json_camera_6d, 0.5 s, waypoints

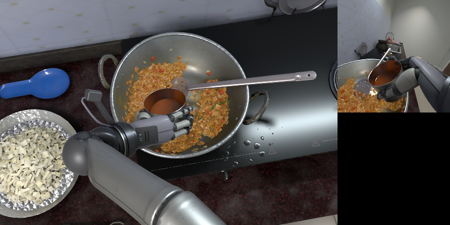R -5 -1 716, 21 -32 92, 98 1 -22, 79, tips 12 -7 104, 17 87 105, 3 82 105, -11 81 102. Camera 1000, -1 -36 -93
{"arm": {"position": [-0.005, -0.001, 0.716], "rotation": [-0.062, -0.948, -0.313, 0.976, 0.009, -0.220], "gripper": 0.079, "thumb": [0.012, -0.007, 0.104], "index": [0.017, 0.087, 0.105], "middle": [0.003, 0.082, 0.105], "ring": [-0.011, 0.081, 0.102]}}

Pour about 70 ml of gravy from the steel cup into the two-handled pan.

{"arm": {"position": [0.013, -0.008, 0.721], "rotation": [-0.095, -0.989, -0.113, 0.960, -0.061, -0.275], "gripper": 0.063, "thumb": [0.014, 0.024, 0.105], "index": [0.017, 0.073, 0.108], "middle": [0.004, 0.073, 0.105], "ring": [-0.010, 0.077, 0.103]}}
